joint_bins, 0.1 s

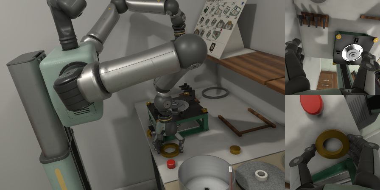R joints 103 16 -127 124 -55 -7 43, 361 -79 817, -1 0 -100, -86 50 0, 83, tips 0 -51 145, 23 45 147, 0 50 146, -23 45 146. L joints 137 29 -138 91 -69 39 -127, 576 270 1091, 0 0 -100, 4 -100 0, 126, tips 0 87 138, 23 -85 140, 0 -86 140, -23 -85 140. Torso joints 716. Base. Camera 191 -912 1448, 10 92 -38, 97 -18 -17

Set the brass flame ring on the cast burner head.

128 128 128 128 128 128 128 137 128 125 129 128 130 129 128 130 129 128 130 129 128 128 128 128 128 128 128 254 128 128 128 128 128 128 128 128 128 128 128 128 128 128 128 128
